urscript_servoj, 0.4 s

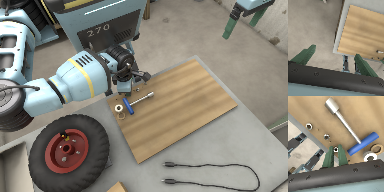R joints 115 22 -105 127 81 -77 45, 322 -47 24, 0 2 -100, 88 -48 -1, 12. L joints 139 68 -92 113 107 -105 48, 420 349 245, 0 0 -100, 0 -100 0, 110. Torso joints 421. Base. Camera 675 -144 620, -44 21 -87, 48 87 -3
servoj([2.0144, 0.3772, -1.8250, 2.2222, 1.4138, -1.3470, 0.7935]) # right
rq_move(227) # right
servoj([2.4344, 1.1805, -1.6132, 1.9789, 1.8652, -1.8265, 0.8342]) # left
rq_move(0) # left
set_torso([0.421])
set_base([0.000, 0.000, 0.0000])

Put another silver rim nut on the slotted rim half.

servoj([2.0472, 0.3901, -1.8133, 2.2330, 1.4581, -1.3429, 0.7796]) # right
rq_move(255) # right
servoj([2.4353, 1.1809, -1.6124, 1.9796, 1.8659, -1.8274, 0.8348]) # left
set_base([0.000, 0.000, 0.0001])
